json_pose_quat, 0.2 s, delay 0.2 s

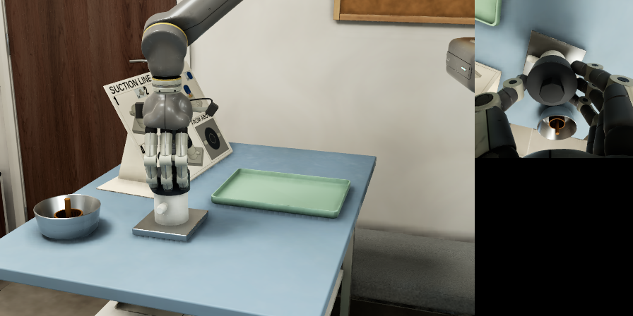R 746 122 970, -1 0 -100, -10 100 1, 75, tips 0 -53 175, 30 35 177, 0 45 178, -30 35 177. Base. Camera 495 1316 1394, 9 -95 -31, -100 -9 1
{"arm": {"position": [0.746, 0.122, 0.970], "rotation": [0.003, 0.049, -0.999, -0.002], "gripper": 0.075, "thumb": [0.000, -0.053, 0.175], "index": [0.030, 0.035, 0.177], "middle": [0.000, 0.045, 0.178], "ring": [-0.030, 0.035, 0.177]}, "base": [0.000, 0.000, 0.000]}

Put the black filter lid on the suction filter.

{"arm": {"position": [0.748, 0.120, 0.968], "rotation": [0.000, -0.374, -0.927, 0.002], "gripper": 0.060, "thumb": [0.000, -0.027, 0.172], "index": [0.030, 0.024, 0.175], "middle": [0.000, 0.024, 0.174], "ring": [-0.030, 0.022, 0.174]}}
